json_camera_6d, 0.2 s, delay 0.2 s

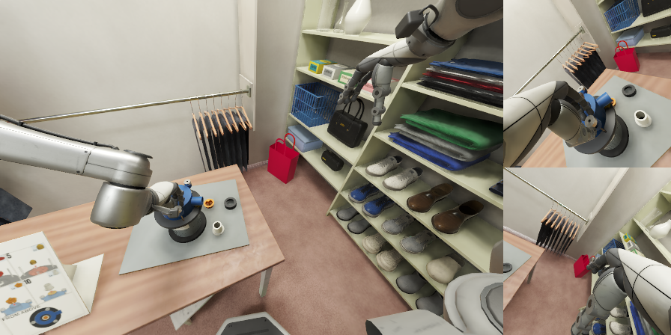R 260 -145 411, 0 74 68, -13 -67 73, 104, tips 9 -10 133, 25 112 135, 7 113 135, -11 113 131. L -244 134 545, -4 69 72, 4 73 -69, 21, tips 16 -33 134, 26 -71 135, 7 -70 136, -11 -46 60. Base. Camera 700, 0 -73 -68
{"right": {"position": [0.260, -0.145, 0.411], "rotation": [-0.991, 0.090, -0.099, -0.134, -0.671, 0.729], "gripper": 0.104, "thumb": [0.009, -0.010, 0.133], "index": [0.025, 0.112, 0.135], "middle": [0.007, 0.113, 0.135], "ring": [-0.011, 0.113, 0.131]}, "left": {"position": [-0.244, 0.134, 0.545], "rotation": [0.999, -0.003, 0.052, 0.038, 0.726, -0.687], "gripper": 0.021, "thumb": [0.016, -0.033, 0.134], "index": [0.026, -0.071, 0.135], "middle": [0.007, -0.070, 0.136], "ring": [-0.011, -0.046, 0.060]}, "base": [0.000, 0.000, 0.000]}

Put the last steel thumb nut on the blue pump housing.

{"right": {"position": [0.262, -0.145, 0.412], "rotation": [-0.991, 0.090, -0.100, -0.134, -0.672, 0.728], "gripper": 0.104, "thumb": [0.009, -0.010, 0.133], "index": [0.025, 0.112, 0.135], "middle": [0.007, 0.113, 0.135], "ring": [-0.011, 0.113, 0.131]}, "left": {"position": [-0.243, 0.132, 0.547], "rotation": [0.593, -0.568, 0.571, 0.804, 0.457, -0.381], "gripper": 0.027, "thumb": [0.016, -0.030, 0.134], "index": [0.025, -0.073, 0.135], "middle": [0.007, -0.074, 0.135], "ring": [-0.012, -0.046, 0.061]}, "base": [0.000, 0.000, 0.000]}
